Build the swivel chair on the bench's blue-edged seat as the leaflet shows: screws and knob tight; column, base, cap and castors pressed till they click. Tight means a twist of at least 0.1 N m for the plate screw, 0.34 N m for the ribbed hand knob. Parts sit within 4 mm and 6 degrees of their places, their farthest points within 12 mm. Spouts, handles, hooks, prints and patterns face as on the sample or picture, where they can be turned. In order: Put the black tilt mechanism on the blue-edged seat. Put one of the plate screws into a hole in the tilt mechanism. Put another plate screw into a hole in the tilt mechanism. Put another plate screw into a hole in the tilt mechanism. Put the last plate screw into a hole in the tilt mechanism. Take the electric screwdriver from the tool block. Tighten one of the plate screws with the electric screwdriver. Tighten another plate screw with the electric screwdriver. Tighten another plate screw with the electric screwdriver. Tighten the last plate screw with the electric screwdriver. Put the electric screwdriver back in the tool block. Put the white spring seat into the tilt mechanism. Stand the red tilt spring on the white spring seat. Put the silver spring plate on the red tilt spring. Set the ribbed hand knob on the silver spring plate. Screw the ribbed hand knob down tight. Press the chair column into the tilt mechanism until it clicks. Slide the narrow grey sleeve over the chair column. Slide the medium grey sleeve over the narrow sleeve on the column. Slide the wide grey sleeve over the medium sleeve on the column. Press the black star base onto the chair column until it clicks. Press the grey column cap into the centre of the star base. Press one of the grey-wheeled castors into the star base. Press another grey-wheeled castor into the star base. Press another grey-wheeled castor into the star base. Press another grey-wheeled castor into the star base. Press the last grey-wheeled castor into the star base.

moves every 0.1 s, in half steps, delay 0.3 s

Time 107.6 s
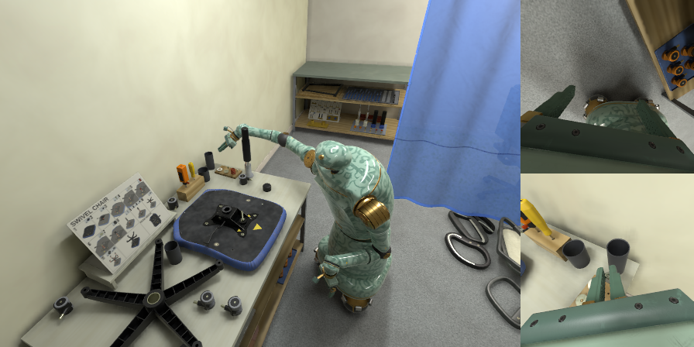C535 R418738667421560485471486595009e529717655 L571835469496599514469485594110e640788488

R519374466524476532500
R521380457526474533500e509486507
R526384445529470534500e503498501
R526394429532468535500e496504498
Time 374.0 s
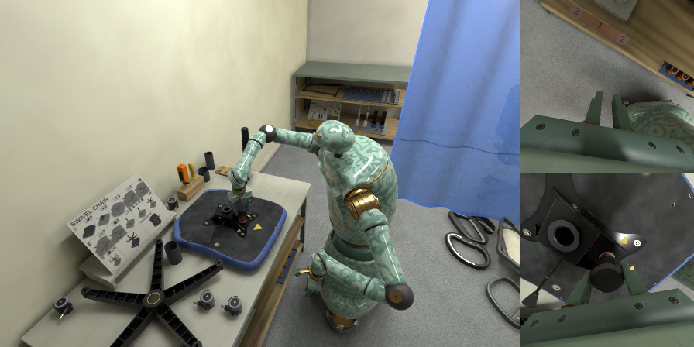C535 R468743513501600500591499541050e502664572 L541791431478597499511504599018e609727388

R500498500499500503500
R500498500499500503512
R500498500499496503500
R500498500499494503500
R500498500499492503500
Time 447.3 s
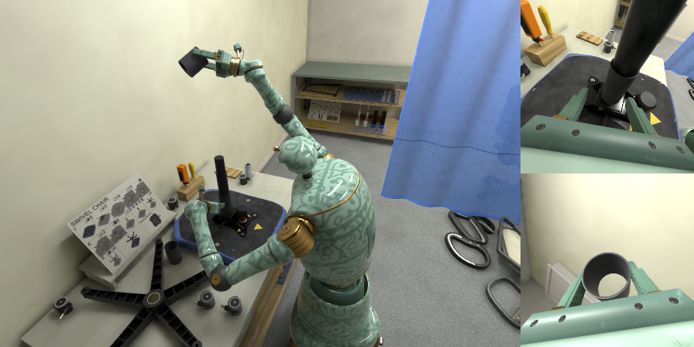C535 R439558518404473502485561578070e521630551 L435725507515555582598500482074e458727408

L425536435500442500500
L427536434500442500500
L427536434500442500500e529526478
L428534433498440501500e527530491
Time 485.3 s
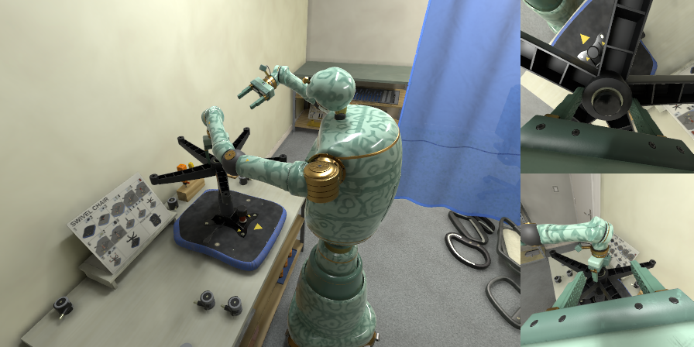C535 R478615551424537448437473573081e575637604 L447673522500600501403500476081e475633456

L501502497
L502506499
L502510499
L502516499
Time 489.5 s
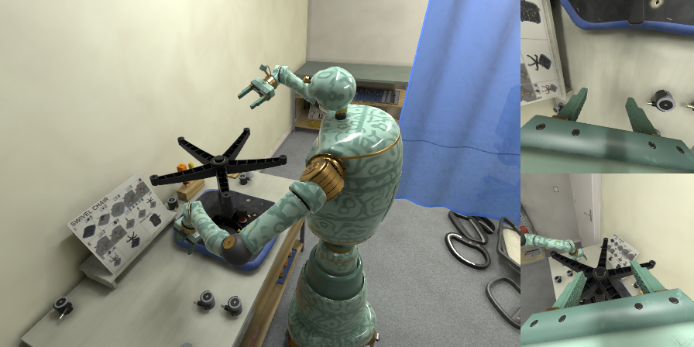C535 R479615551424537447437473573081e575637604 L413727442459591506581539456069e480662385

L514544417531424514500
L514540417531424514500
L516540416532426516500
L518540415533426517500
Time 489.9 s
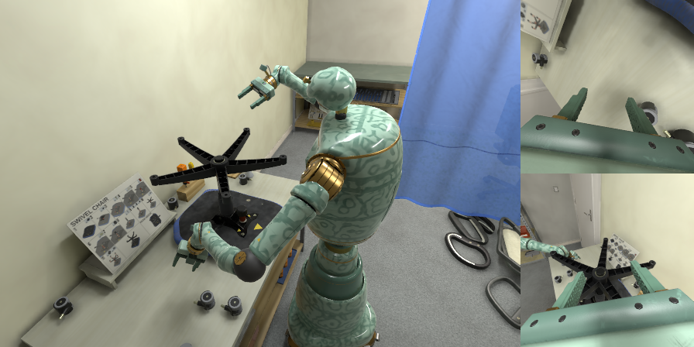C535 R479615551424537447437473573081e575637604 L415737425448586499585551515069e489667375

L519538414534426519500
L521536413537426520500
L523536412537428520500
L525536411536430523500
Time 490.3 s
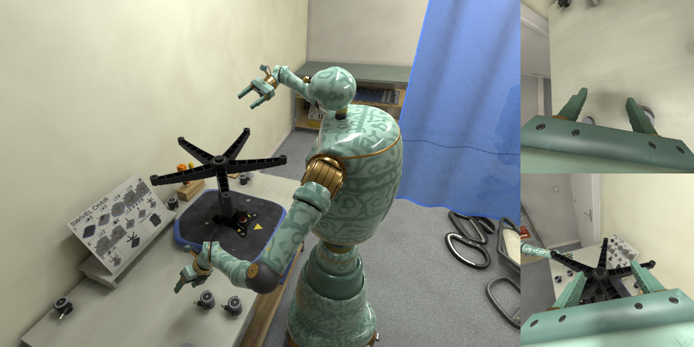C535 R479615551424537447437473573081e575637604 L419746407441580489555549567069e498671369

L525534411537430524500
L526532413537430524500e544522493
L527532412538430526500e543522498
L526528418536436525500
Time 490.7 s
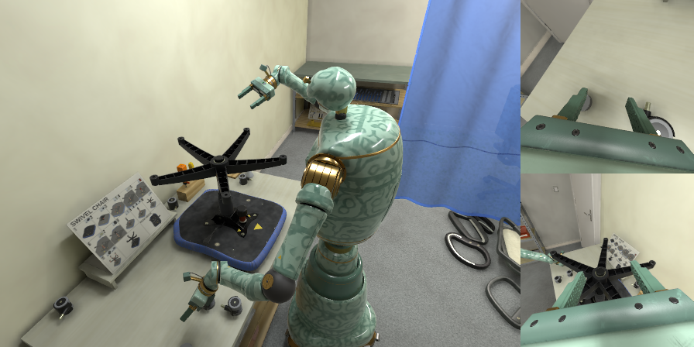C535 R479615551424537447437473573081e575637604 L424754388437575478504531595069e509675365

L518518448523460516500
hold
L500500500501498502500
hold
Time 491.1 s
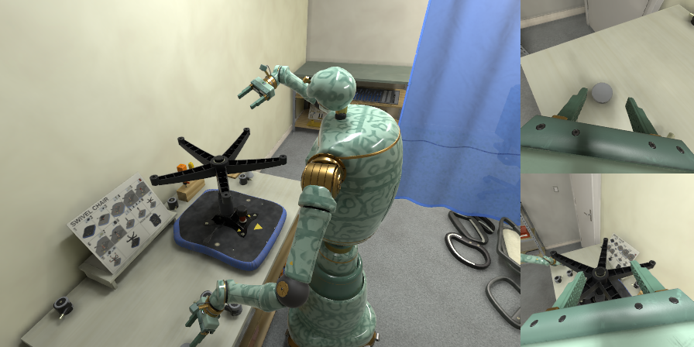C535 R479615551424537447437473573081e575636604 L430760370437571467456502590069e518680364

L497504499
L483530494
L467556487
L464560486
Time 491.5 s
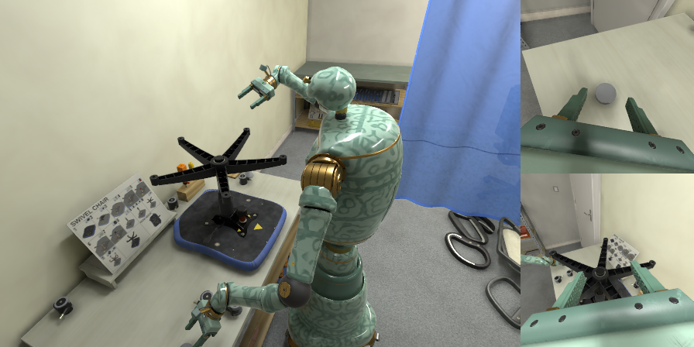C535 R479615551424537448437473573081e575637604 L430761369437570467454500589069e520681364

L472548488
L483536491
L490524494
L494512497
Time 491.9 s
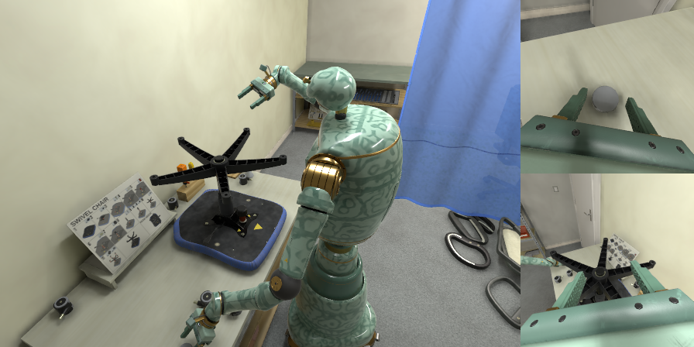C535 R479615551424537448437473573081e575637604 L424771367437571467454500589069e514685373

hold
hold
L501500502500500500460
L500500500500500500460
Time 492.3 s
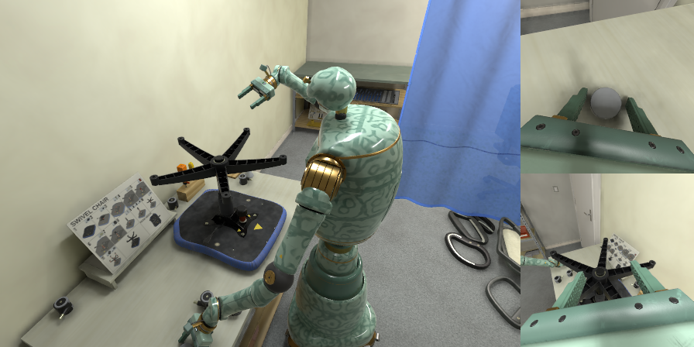C535 R479615551424537448437473573081e575636604 L422776365437571467454500589069e509688380

L500500500500500500460
L500500500500500500490
L500498500500500500490
L502484499500500500490
L502466499
L502444499
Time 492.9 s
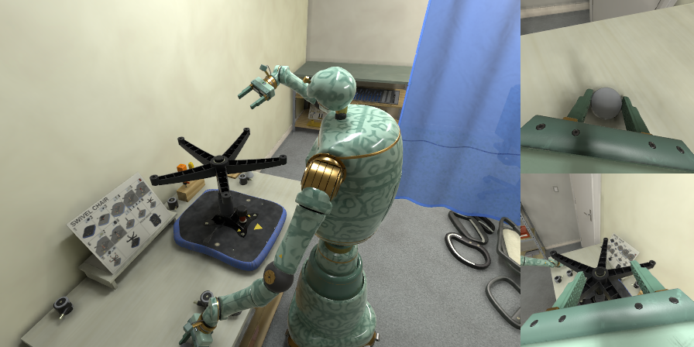C535 R479615551424537448437473573081e575637604 L422776366437571467454500589051e509688380

L500434500e514468445
L500454500
hold
L500498500
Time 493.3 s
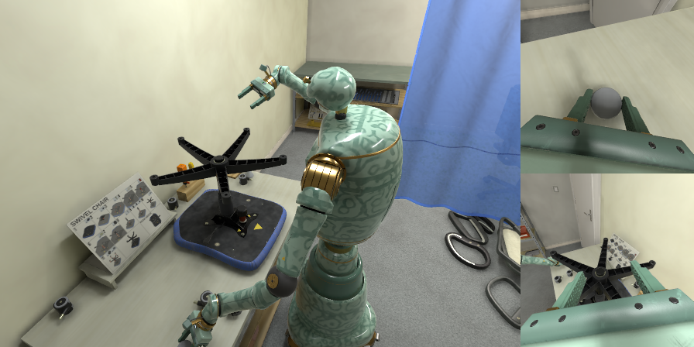C535 R479615551424537447437473573081e575637604 L422769366437571467454500589051e512685374

hold
L500494507500502500500
L488472547500516496500
L475446589499532491500
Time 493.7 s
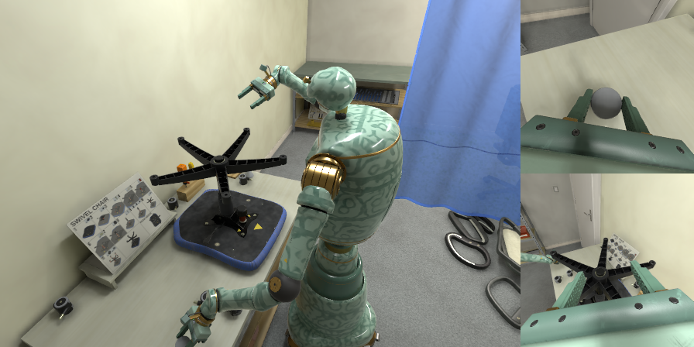C535 R479615551424537447437473573081e575637604 L422764366437571467454500589051e513682369

L471432609499540491500
L475430612499542491500
L478428613500542493500e463464489
L481426611499542494500
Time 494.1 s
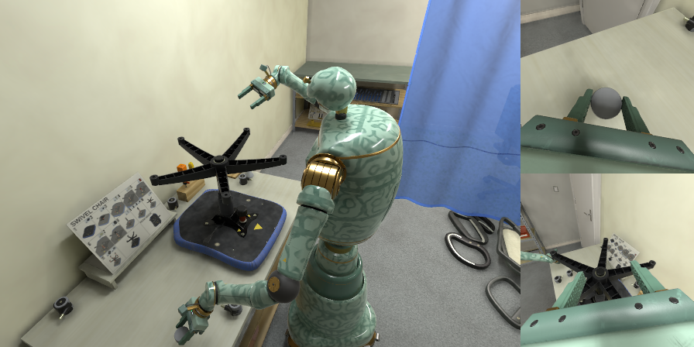C535 R479615551424537448437473573081e575636604 L419758375436572474464502593051e511679367

L488422609499542494500
L491420612500542493500
L495418610501542495500
L498416608501542497500
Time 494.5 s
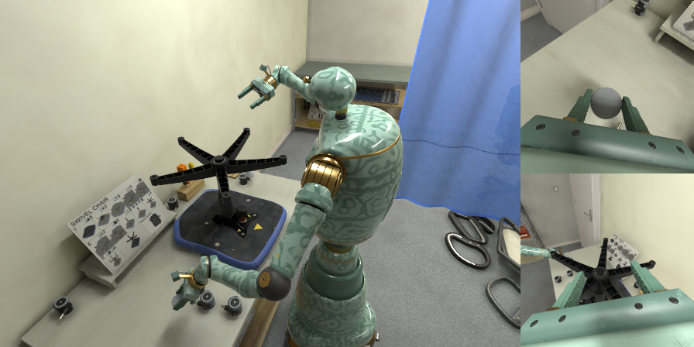C535 R479615551424537448437473573081e575637604 L414743399435576493494504600051e505673365

L503414605501542497500
L506412605501542497500
L510412603501542497500
L513410601503542498500
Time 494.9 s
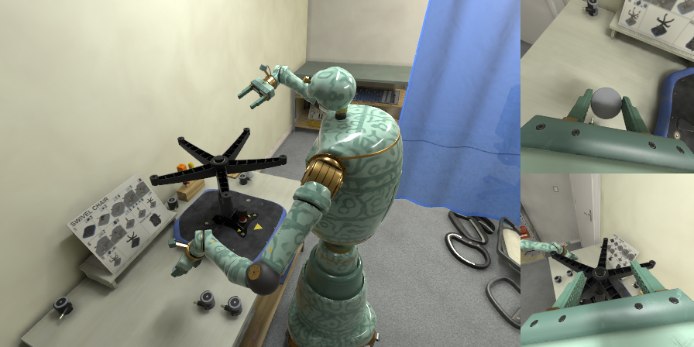C535 R479615551424537448437473573081e575637604 L412726422438578512524504597051e498668367

L517410601504544500500
L521410599503544501500
L524410597503544501500
L529410597503544501500
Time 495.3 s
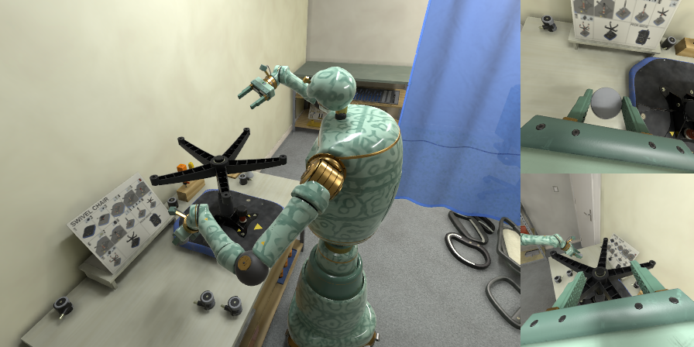C535 R479615551424537448437473573081e575637604 L414707444446579531552502585051e490664372

L535414600505542501500
L540416600505542501500
L544420599505542501500
L549424599505540501500
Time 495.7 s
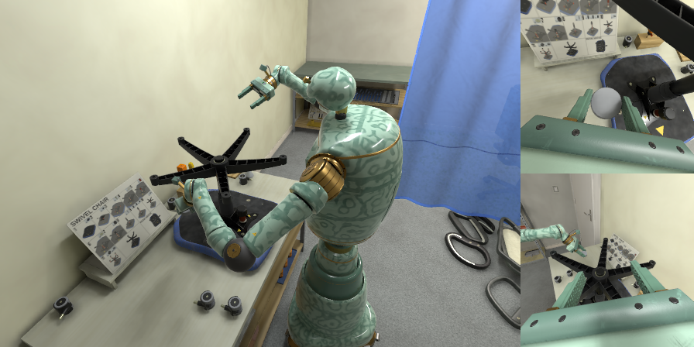C535 R479615551424537448437473573081e575637604 L419688465459578548577501564051e481660380

L552432601505538501500
L554436605505538501500
L557444608505536501500
L559448609507536500500
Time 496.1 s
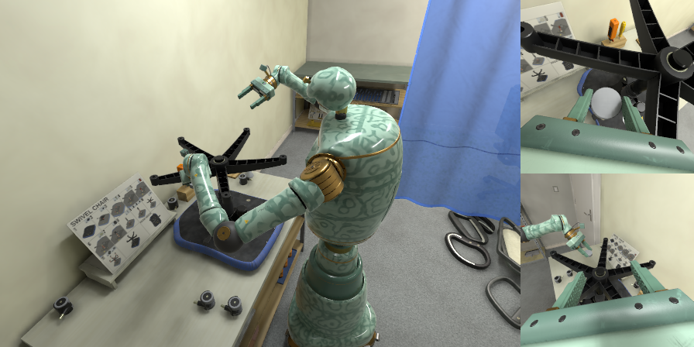C535 R479615551424537448437473573081e575637604 L428671487475575561593500538051e473655394

L559454609507534500500
L556458604505532501500
L536474565503520501500
L515490521
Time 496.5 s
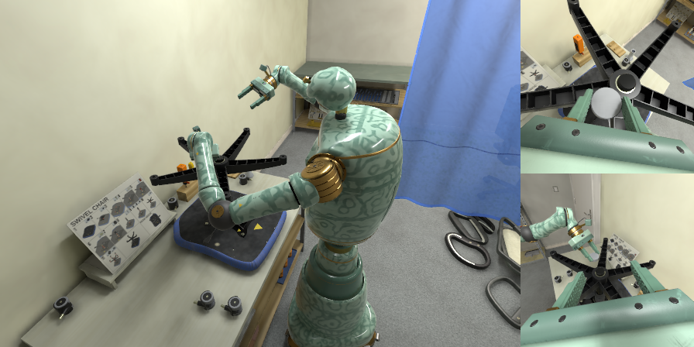C535 R479615551424537448437473573081e575637604 L439659510492573568599500511051e468650412

hold
hold
L499500498
hold
